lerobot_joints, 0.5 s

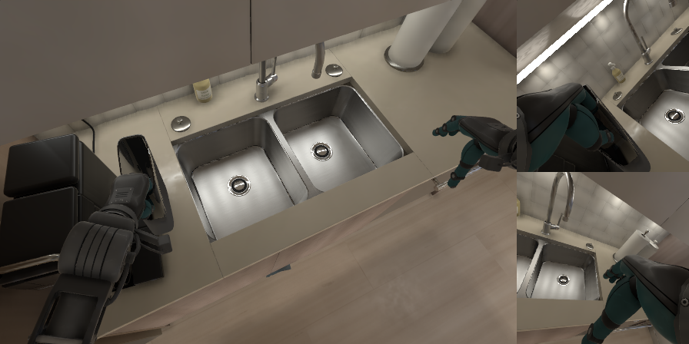R joints 73 66 -53 122 -123 102 -108, 510 -322 310, 3 1 -100, 88 -48 2, 96, tips 15 -12 123, 21 106 124, 4 106 125, -13 107 122. L joints 91 51 -90 85 -108 46 -158, 708 264 235, 20 -1 -98, -93 32 -19, 3, tips 17 -31 124, 21 -51 125, 6 -47 122, -13 -51 123. Torso joints 513. Base. Camera 418 154 803, 40 -20 -89, -43 -90 2
{"right_j1.pos": 72.7, "right_j2.pos": 66.2, "right_j3.pos": -52.6, "right_j4.pos": 122.0, "right_j5.pos": -123.3, "right_j6.pos": 101.7, "right_j7.pos": -108.1, "right_grip.pos": 100, "right_thumb_x.pos": 14.9, "right_thumb_y.pos": -12.0, "right_thumb_z.pos": 123.1, "right_index_x.pos": 21.1, "right_index_y.pos": 105.6, "right_index_z.pos": 124.2, "right_middle_x.pos": 3.9, "right_middle_y.pos": 106.3, "right_middle_z.pos": 125.3, "right_ring_x.pos": -12.5, "right_ring_y.pos": 106.7, "right_ring_z.pos": 121.6, "left_j1.pos": 91.3, "left_j2.pos": 51.2, "left_j3.pos": -90.2, "left_j4.pos": 84.8, "left_j5.pos": -108.1, "left_j6.pos": 45.7, "left_j7.pos": -158.5, "left_grip.pos": 3, "left_thumb_x.pos": 17.2, "left_thumb_y.pos": -31.3, "left_thumb_z.pos": 124.3, "left_index_x.pos": 20.7, "left_index_y.pos": -50.8, "left_index_z.pos": 125.1, "left_middle_x.pos": 5.7, "left_middle_y.pos": -47.2, "left_middle_z.pos": 121.7, "left_ring_x.pos": -12.6, "left_ring_y.pos": -50.7, "left_ring_z.pos": 122.9, "t1.pos": 512.9, "forward.pos": 0.0, "left.pos": 0.0, "turn_left.pos": 0.0}

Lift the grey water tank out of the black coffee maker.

{"right_j1.pos": 72.9, "right_j2.pos": 66.1, "right_j3.pos": -52.5, "right_j4.pos": 121.8, "right_j5.pos": -123.2, "right_j6.pos": 101.8, "right_j7.pos": -108.2, "right_grip.pos": 100, "right_thumb_x.pos": 14.9, "right_thumb_y.pos": -12.0, "right_thumb_z.pos": 123.1, "right_index_x.pos": 21.1, "right_index_y.pos": 105.6, "right_index_z.pos": 124.2, "right_middle_x.pos": 3.9, "right_middle_y.pos": 106.3, "right_middle_z.pos": 125.3, "right_ring_x.pos": -12.6, "right_ring_y.pos": 106.7, "right_ring_z.pos": 121.6, "left_j1.pos": 95.8, "left_j2.pos": 37.2, "left_j3.pos": -98.5, "left_j4.pos": 84.4, "left_j5.pos": -128.7, "left_j6.pos": 59.5, "left_j7.pos": -146.9, "left_grip.pos": 0, "left_thumb_x.pos": 17.2, "left_thumb_y.pos": -71.3, "left_thumb_z.pos": 104.3, "left_index_x.pos": 18.3, "left_index_y.pos": -25.9, "left_index_z.pos": 111.1, "left_middle_x.pos": 5.2, "left_middle_y.pos": -42.2, "left_middle_z.pos": 118.7, "left_ring_x.pos": -12.1, "left_ring_y.pos": -46.4, "left_ring_z.pos": 121.2, "t1.pos": 511.4, "forward.pos": 0.0, "left.pos": 0.2, "turn_left.pos": 0.0}
